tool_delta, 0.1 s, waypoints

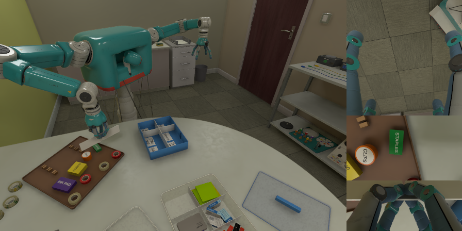R -329 529 617, 0 100 1, 100 0 5, 0, tips 0 -5 122, 6 0 123, 0 8 122, -8 0 122. L 205 369 1311, 0 100 0, -57 0 -82, 126, tips 0 73 123, 73 0 123, 0 -73 123, -73 0 123. Base. Camera 645, 0 56 83, 100 0 0

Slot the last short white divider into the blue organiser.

R508537500500500507500t500530474i463500458m500463461r537500461 L501500500500500500500 B500500500
